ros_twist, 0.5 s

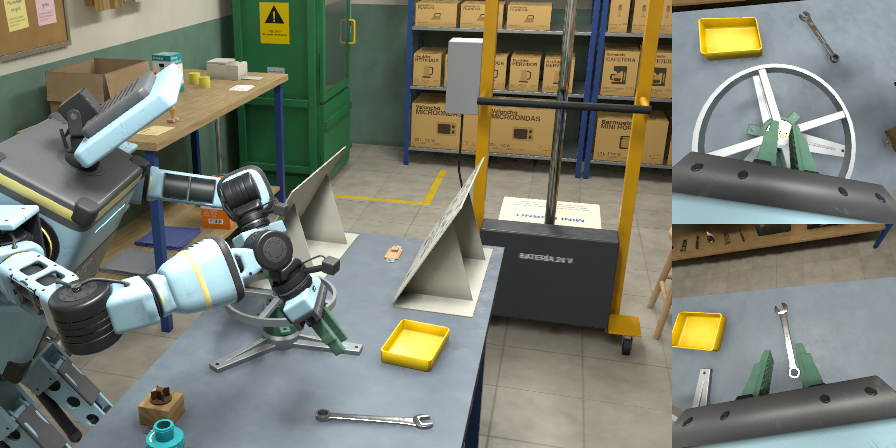R 695 -315 162, 58 0 -82, 0 -100 0, 32. L 542 -41 143, 44 -37 -82, -64 -77 0, 16. Base. Camera 816 -1514 847, -10 93 -36, 99 10 0

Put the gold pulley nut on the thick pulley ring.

right_twist: {linear: {x: 0.000, y: 0.000, z: 0.000}, angular: {x: 0.00, y: 0.00, z: 0.00}}
right_gripper: {position: 0.032}
left_twist: {linear: {x: 0.000, y: 0.000, z: 0.006}, angular: {x: 0.00, y: -0.01, z: 0.00}}
left_gripper: {position: 0.031}
cmd_vel: {linear: {x: 0.000, y: 0.000}, angular: {z: 0.000}}
